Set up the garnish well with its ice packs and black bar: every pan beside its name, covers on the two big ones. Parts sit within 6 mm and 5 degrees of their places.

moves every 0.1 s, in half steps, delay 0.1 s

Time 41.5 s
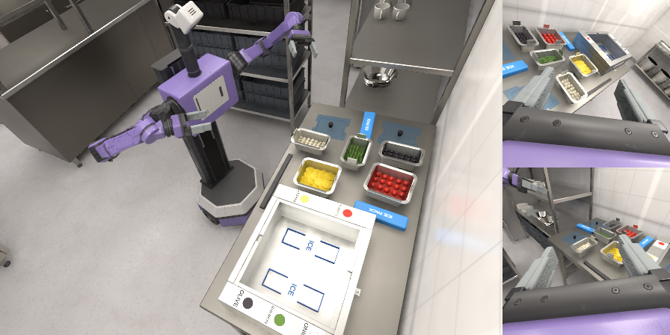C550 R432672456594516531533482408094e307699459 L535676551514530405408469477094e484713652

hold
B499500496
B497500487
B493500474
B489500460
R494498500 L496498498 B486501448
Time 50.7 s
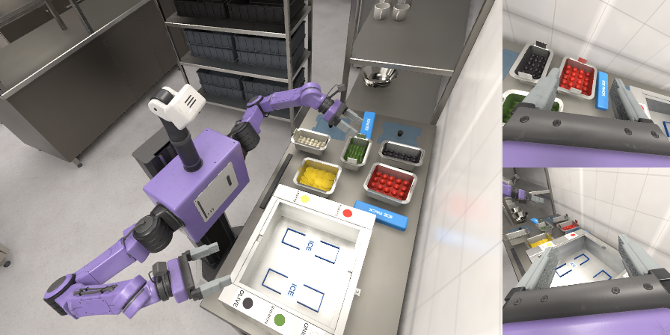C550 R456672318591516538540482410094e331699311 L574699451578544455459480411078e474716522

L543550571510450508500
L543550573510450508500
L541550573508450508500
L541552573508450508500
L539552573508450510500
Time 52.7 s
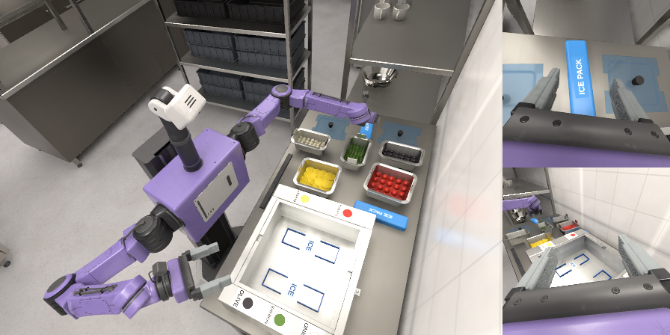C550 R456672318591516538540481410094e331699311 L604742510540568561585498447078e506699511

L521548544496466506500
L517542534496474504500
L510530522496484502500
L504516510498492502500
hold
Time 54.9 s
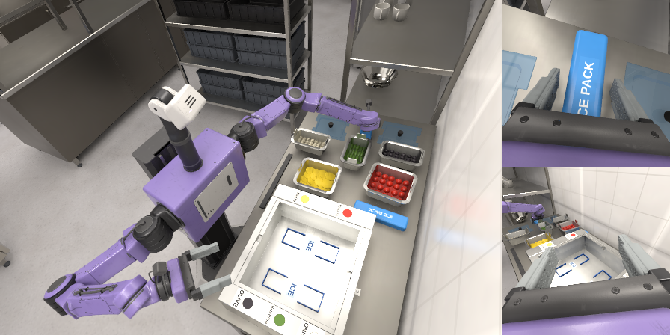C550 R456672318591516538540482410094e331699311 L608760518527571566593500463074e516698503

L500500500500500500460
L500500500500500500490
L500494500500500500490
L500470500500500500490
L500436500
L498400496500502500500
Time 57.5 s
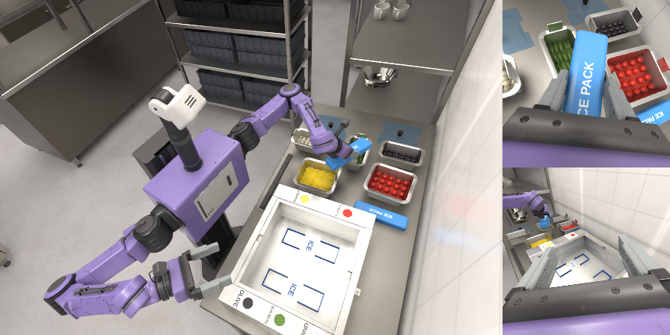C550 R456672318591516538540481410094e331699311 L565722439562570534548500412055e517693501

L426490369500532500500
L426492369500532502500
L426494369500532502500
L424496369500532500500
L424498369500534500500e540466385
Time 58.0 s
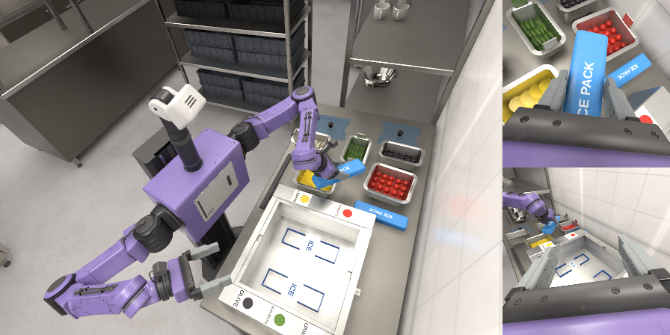C550 R456672318591516538540482410094e331699311 L550721413568571520528500404055e529686482

L424498369500534500500
L424498369500534500500
L424500369498532500500e514474372
L424500369498532500500e506480372
L424500369498532500500e498486374
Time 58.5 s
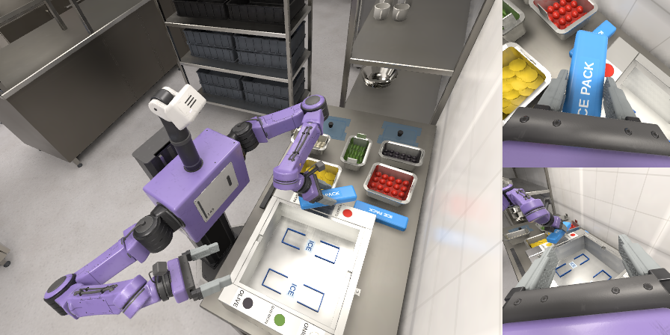C550 R456672318591516538540482410094e331699311 L535721386571570504506500400055e534680456

L422502369500534502500
L422506371500534502500
L422510371500534500500
L422510371498532500500
L420512369498532500500
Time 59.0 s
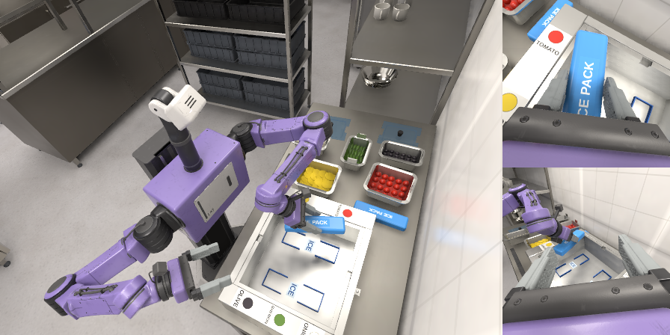C550 R456672318591516538540482410094e331699311 L520722360570571489483501401055e531680432

L420512371498532500500
L422514373500532500500
L428512383500530500500
L434510395500528500500
L444508413498524500500
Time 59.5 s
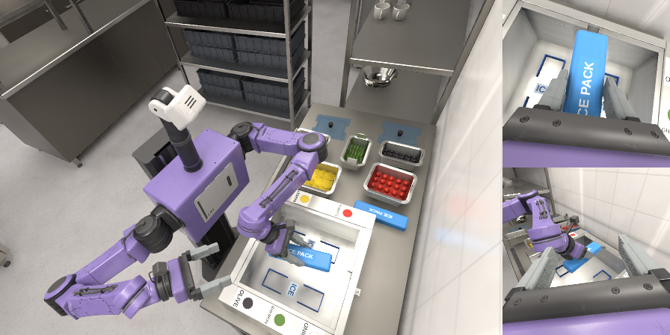C550 R456672318591516538540482410094e331699311 L505724335566571475463501407055e522685412

L457506431498520500500
L471504456
hold
hold
hold
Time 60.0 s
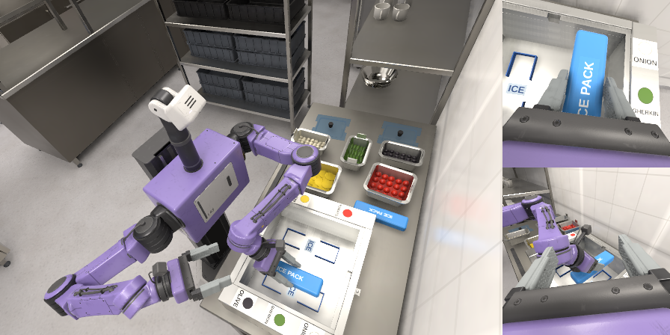C550 R456672318591516538540482410094e331699311 L499725324563570467454500411055e518687406

hold
L500520500
L500542500
L500560500
L500562500500500502500e504544500
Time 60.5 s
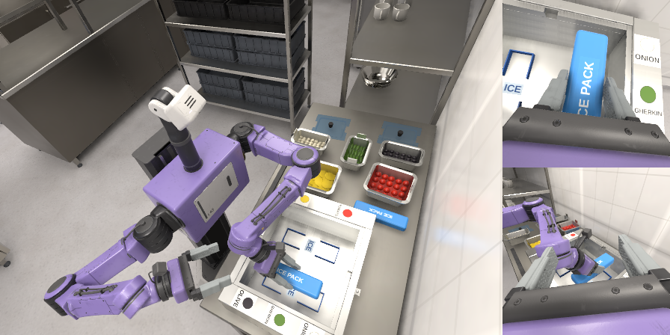C550 R456672318591516538540482410094e331699311 L499731323563570467454500411055e518690406

L500560500e502546498
L500558500
L500556500
L500554502
L498548502
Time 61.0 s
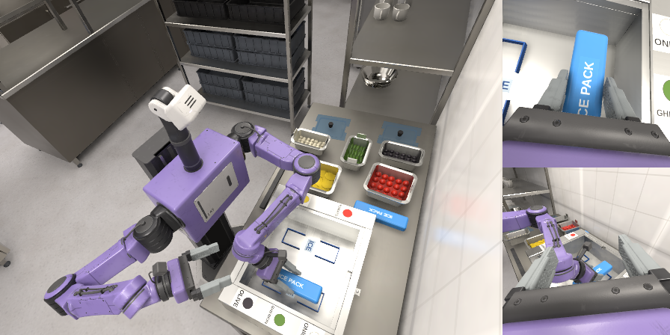C550 R456672318591516538540482410094e331699311 L499743323562571467454500411055e518699405

L498544502
L498540500
L498538500
L498536502
L500530502
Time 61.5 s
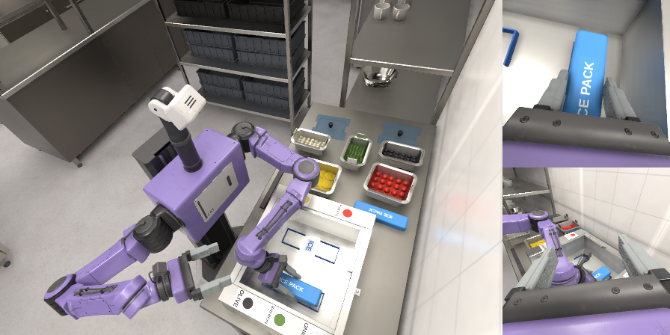C550 R456672318591516538540482410094e331699311 L499752323562571467454500411055e518704405

L500526502
L500524500
L500522500
L498518500
hold
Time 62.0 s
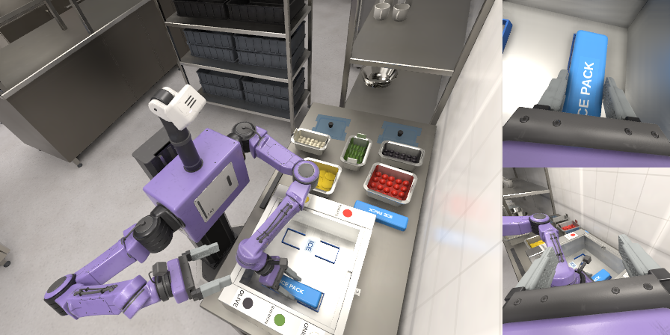C550 R456672318591516538540482410094e331699311 L499758323562571467454500411055e517707405

hold
L500500502
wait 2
L500502500500500500518
hold
L500502500
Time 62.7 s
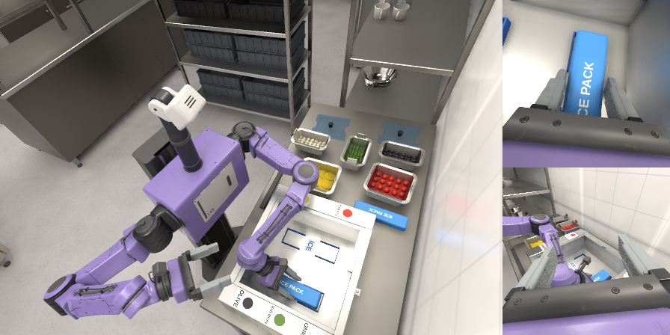C550 R456672318591516538540482410094e331699311 L499758323563571467454500411073e517707405

hold
L500484502
L500452502
L502416502
L506386504
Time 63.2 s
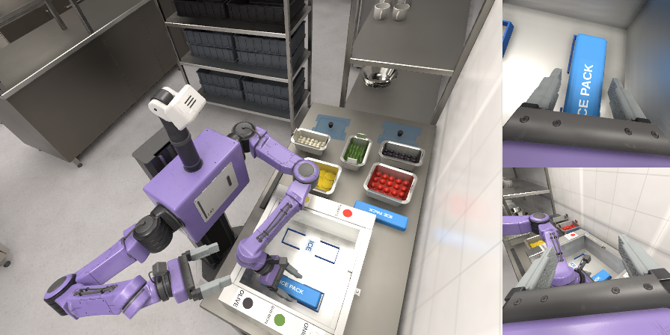C550 R456672318591516538540482410094e331699311 L499752323563571467454500411073e518704405

L522382518
L551394539
L581420559
L603446574
L613464582500502500500
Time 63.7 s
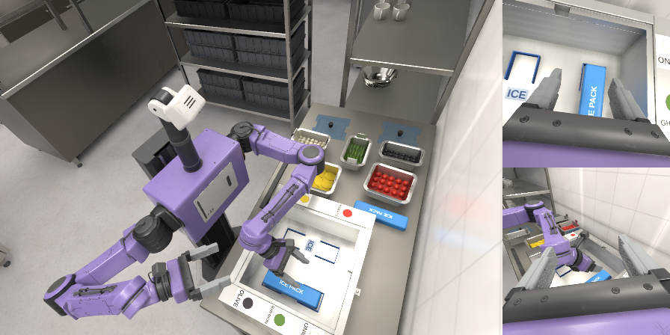C550 R456672318591516538540482410094e331699311 L507733330562571467453499411073e523694412

L616472586e554510625
L616474586
L616474586
L618476586
L618476586
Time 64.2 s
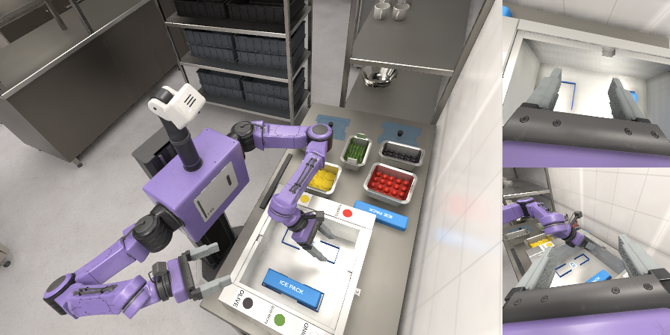C550 R456672318591516538540481410094e331699311 L533727349562571466452499412073e535695443

L618480586502500500500
L616486586
L618492586
L618496586500500498500e482520608
L618498588
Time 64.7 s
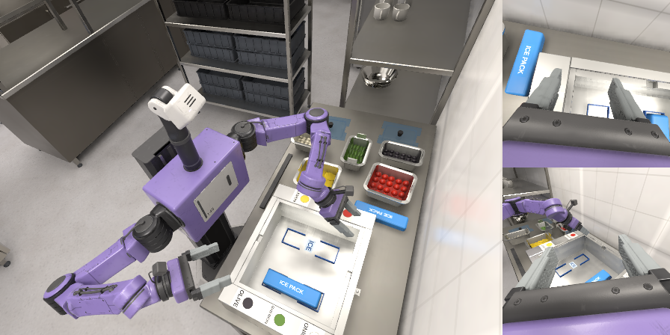C550 R456672318591516538540482410094e331699311 L557724366562571466452500412073e534697467

L618498588500502498500
L618502588
L618508586
L605532578
L587564564
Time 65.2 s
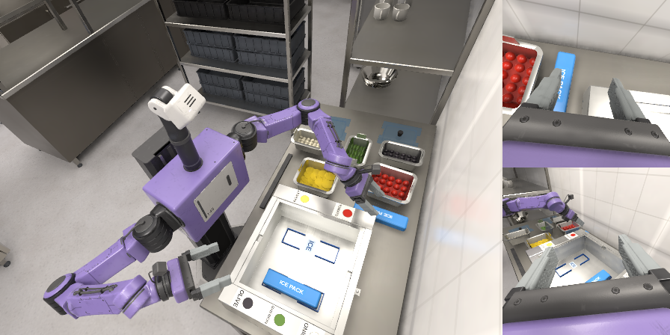C550 R456672318591516538540481410094e331699311 L581726384562571466451500413073e529699484

L561592545
L534606525e490530514
L514602512e494530506
L502588504e496528502
L500562500
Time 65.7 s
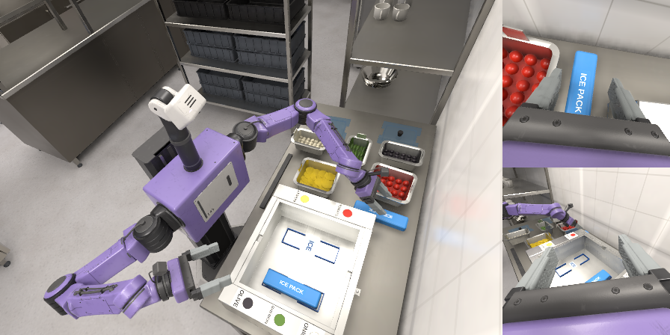C550 R456672318591516538540482410094e331699311 L589745390562571466451500413073e526704487

L498536500
hold
hold
hold
L500500500
L502502500500500500492
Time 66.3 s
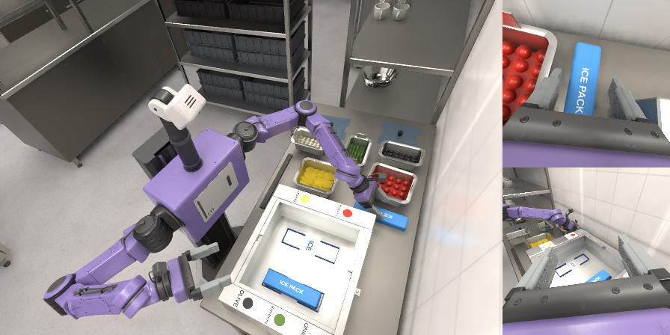C550 R456672318591516538540482410094e331699311 L589749390562571466451500413073e526705487

L506514498
L510528496500502500500
L510538496
L508540498
L504536500
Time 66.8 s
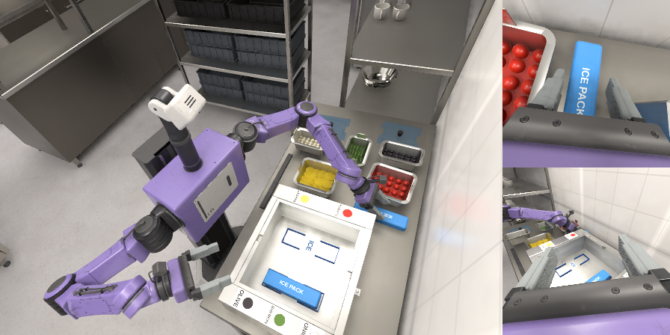C550 R456672318591516538540482410094e331699311 L590754389562571465451500413065e527707486

L500532500
L500526500
L500522500
hold
L500508500
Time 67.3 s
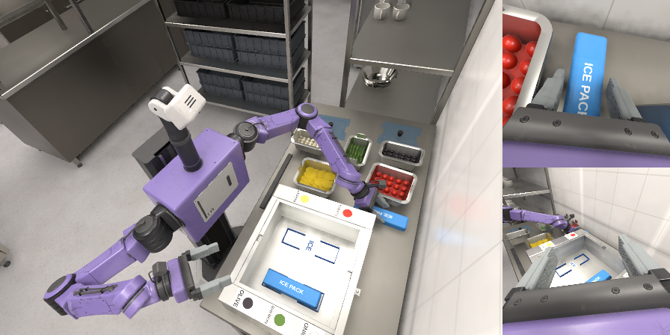C550 R456672318591516538540482410094e331699311 L591760389562571465451500413065e527708486

hold
hold
hold
L500500500500500502460
L500500500500500502460
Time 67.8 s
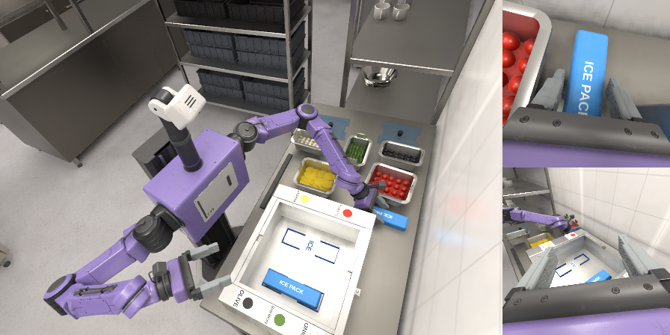C550 R456672318591516538540482410094e331699311 L591761389562571465451500413054e527708486

L500498500500500500460
L500500500500500500490
L500482500500500500490
L500452500500500500490
L500412500
L498378498
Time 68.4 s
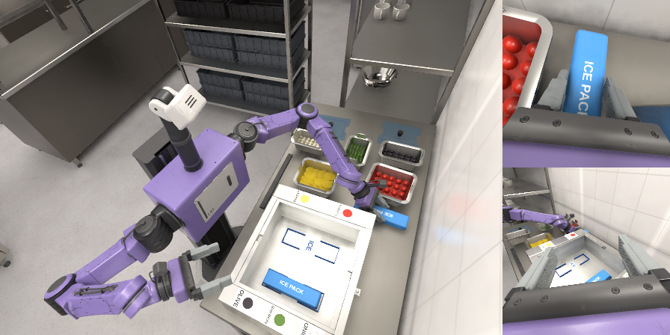C550 R456672318591516538540482410094e331699311 L591755389561571465451500413055e527706486

L494360492
L490354480e510468488
L481362460500502500500e517476468
L467380433500504500500
L454408405
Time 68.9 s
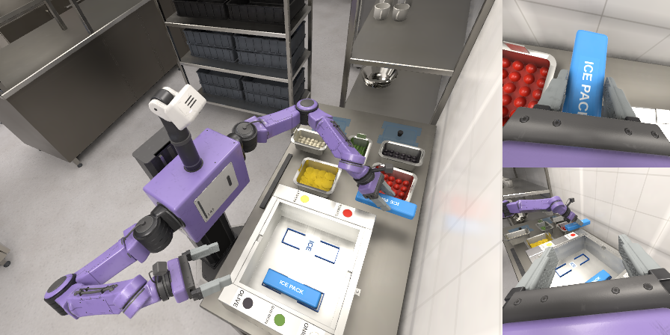C550 R456672318591516538540481410094e331699311 L588728384561571465450500413055e529700482

L442442385500506500500
L436470373500506500500
L434486367498506500500
L432494365498506500500
L432496367498506498500
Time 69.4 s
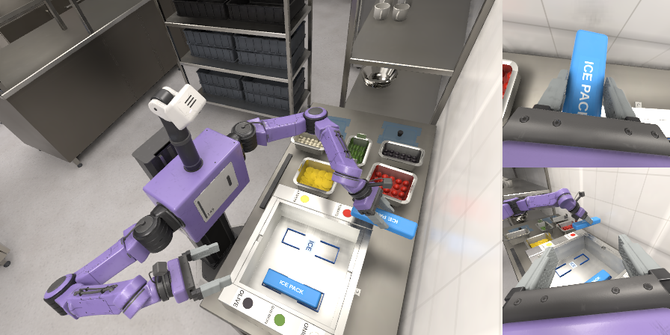C550 R456672318591516538540482410094e331699311 L576721358559571463447500415055e535697461

L432496367500508498500e502496380
L432496367
L432498367500506500500
L432498367498506500500
L436498373498508500500
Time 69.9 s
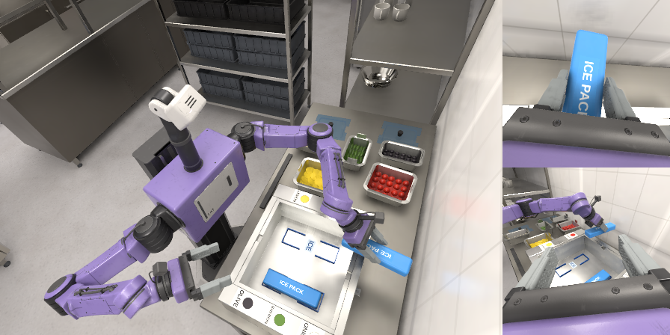C550 R456672318591516538540482410094e331699311 L563721331558571461444500417055e534695436

L440498383
L448502401498506500500
L457508419
L469508443
hold
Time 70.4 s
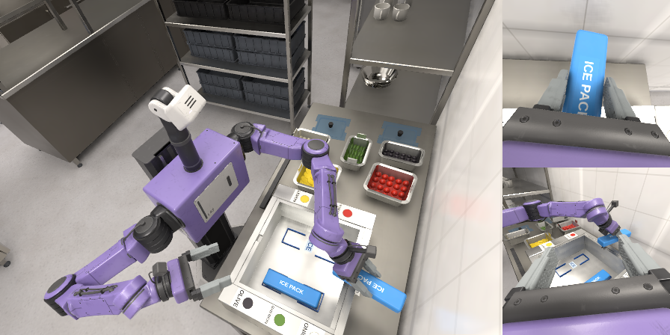C550 R456672318591516538540482410094e331699311 L553722311556571458441500420055e526695417

hold
hold
hold
hold
B499500500
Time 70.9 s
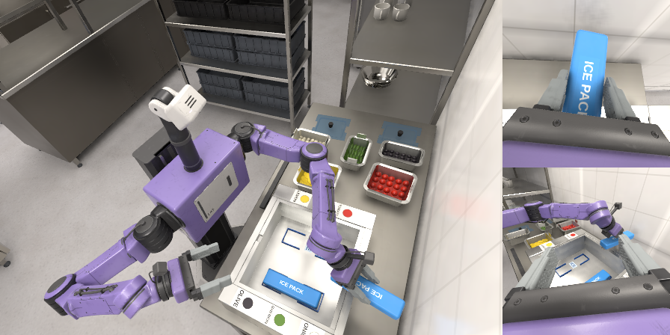C550 R456672318591516538540482410094e331699311 L552722309556571458440499420055e526695416

B493500503
B481500508
B466500515
B454499520
L492490508 B445499525
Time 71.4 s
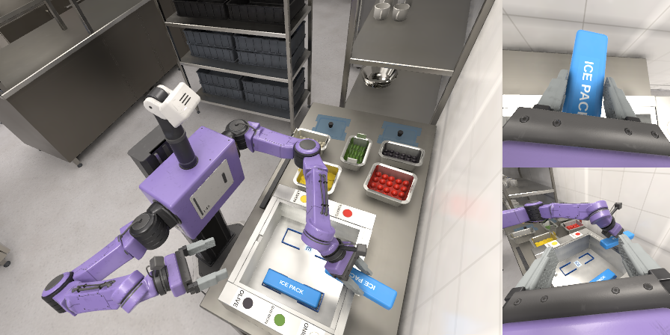C550 R450672326590516541544482412094e325699315 L546723321558571460443499418055e515695427

B439498526
B437498526
B438498526
B443499523
R500500500 B451499519
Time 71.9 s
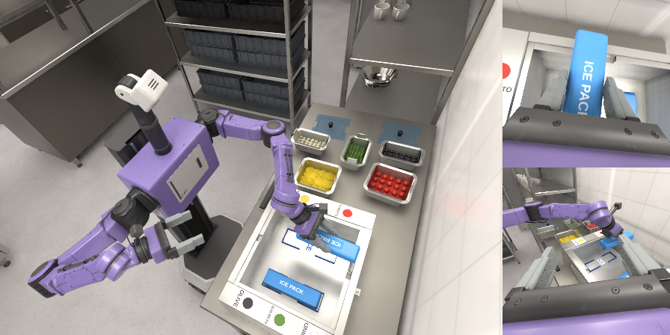C550 R430672349585516550552481417094e308699325 L527722354562571465452499412055e487695455

L500500496 B463499515
B476500510
B490500504
hold
hold
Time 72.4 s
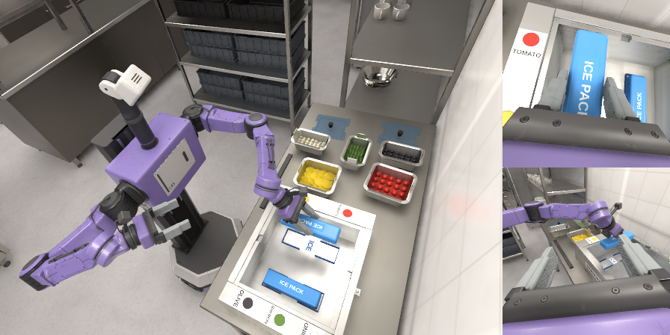C550 R423672356584516552554481418094e301699329 L519722363563571467454499411055e476695464

L502520500 B499500500
L498538500
L496556500
L500562498
L502566498502502500500
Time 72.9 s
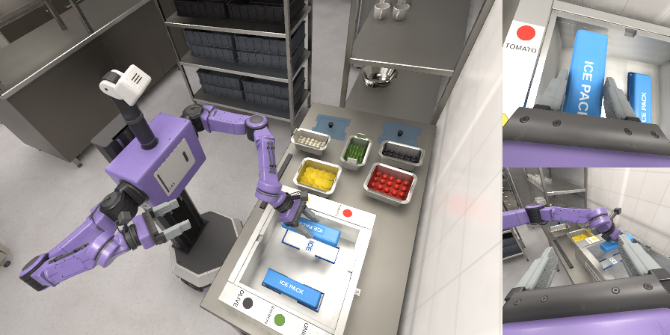C550 R423672356584516552555481418094e301699329 L519730363563571467454499411055e476699464

L502562500
L498556500
L498552500
L498552500
L500550500
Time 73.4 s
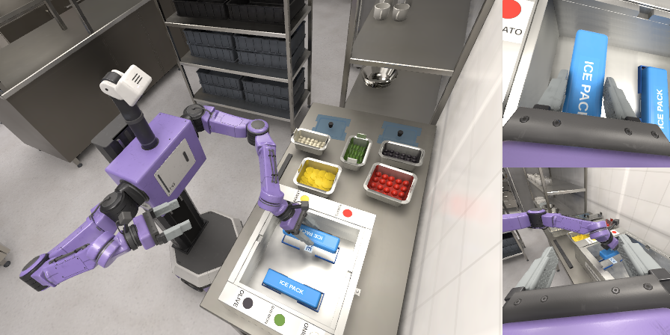C550 R423672356584516552555482418094e301699329 L520742362562571467454500411055e476705464

L500546502
L498540502
L498538502
L498536500
L498532500
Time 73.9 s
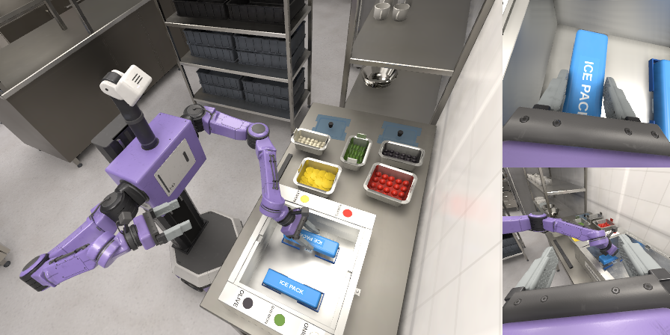C550 R423672356584516552555482418094e301699329 L520752363562571467454500411055e475709464

L498528500
L498526500
L500522500
L500520502
L498516502
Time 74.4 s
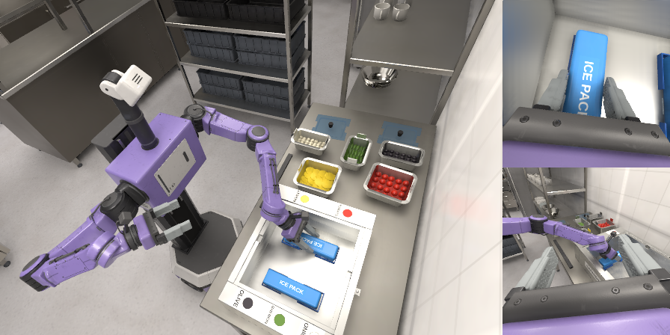C550 R423672356584516552555482418094e301699329 L520757362562571468454500411055e474712463

hold
hold
hold
hold
L500506500500500500518
hold
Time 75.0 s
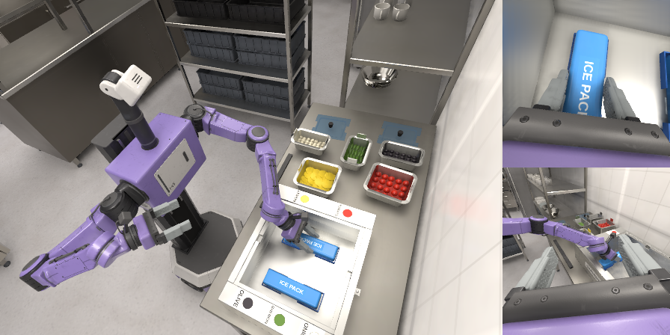C550 R423672356584516552555482418094e301699329 L520758363563571467454500411065e474712464

hold
hold
L500484500
L500454500e504484502
L500418500
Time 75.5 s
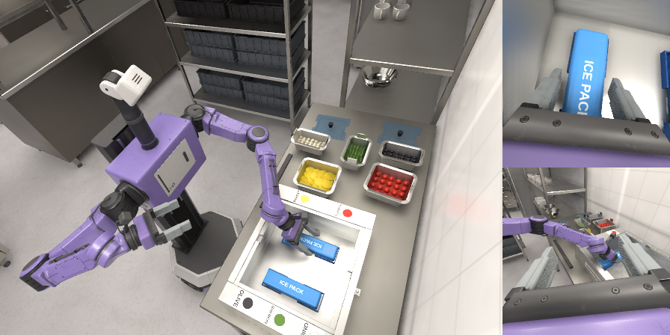C550 R423672356584516552555482418094e301699329 L520757363563571467454500411073e474711464

L498390502
L496374510500506500500
L490368522500514500500
L485384540500524498500
L477410558498534498500
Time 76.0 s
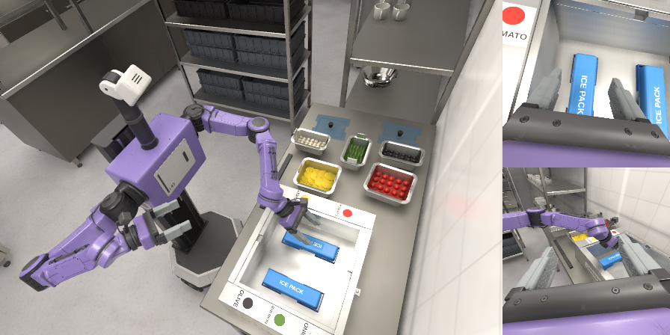C550 R423672356584516552555482418094e301699329 L519733365561570463448500414073e478700469

L473442570498542496500
L469468577496548496500e516518626
L467486581496548496500
L465494581496548498500
L465498581496548498500
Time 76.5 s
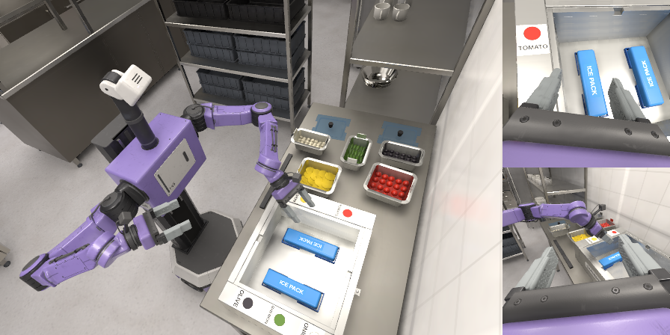C550 R423672356584516552555482418094e301699329 L512725380548568444424500435073e481702494

L463500581496550498500
L463502581496550498500
L463502583496550498500
L463500583496550498500
L461502583496550500500
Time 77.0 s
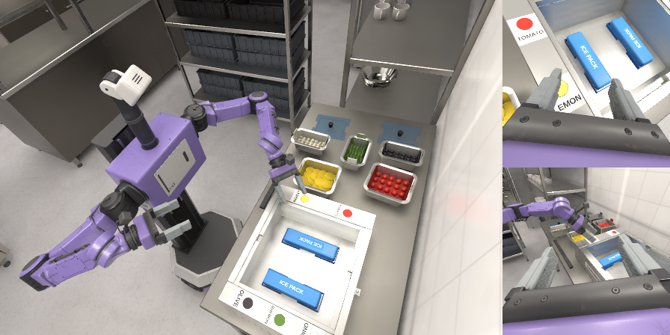C550 R423672356584516552555482418094e301699329 L505724397527565429407500464073e476704517

L461502583494550500500
L461506585494550500500
L463512585494550500500
L463518587494548500500
L463530587494548502500
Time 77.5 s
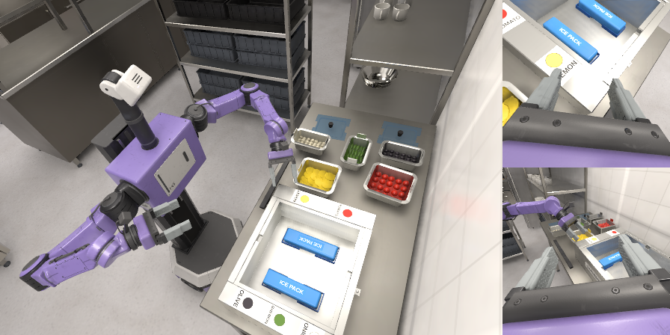C550 R423672356584516552555482418094e301699329 L497726414502563422400500498073e466704534

L461542587496550502500
L461562585496550502500
L463580583494548502500
L467594577494544502500
L471596569496536502500
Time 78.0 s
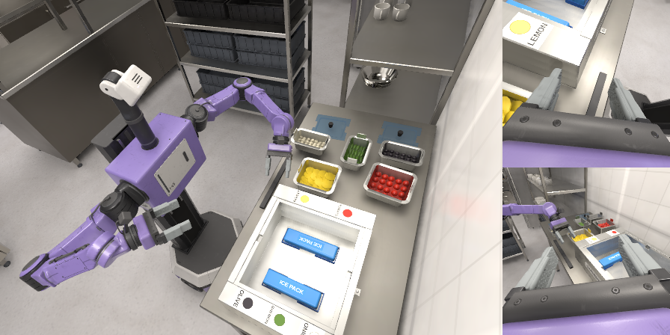C550 R423672356584516552555482418094e301699329 L489738431475560424405500531073e458703544

L477588554498530502500
L481576542498522502500
L487556530500516502500
L492532516
L496514508500504500500
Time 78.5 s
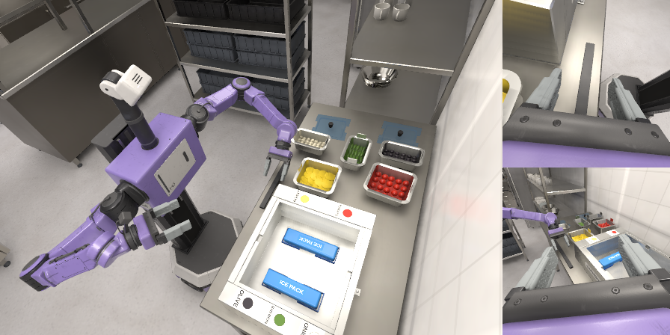C550 R423672356584516552555482418094e301699329 L486752440463558428411500546073e456705545

hold
hold
L500500500
L500502498500500500469
L498514494
L496526488502500500500e506518492
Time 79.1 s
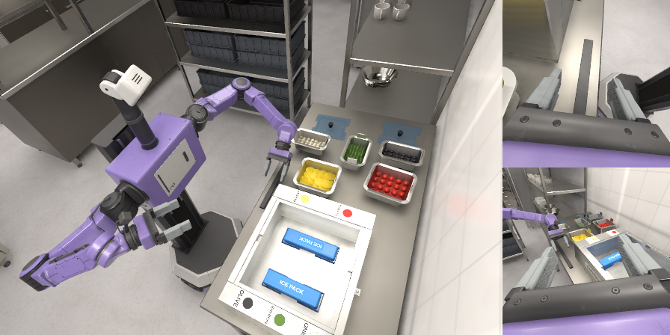C550 R423672356584516552555482418094e301699329 L486753440462558428411500546047e456705545

L494534486
L496536488
L498534494
L500532498
L500526500
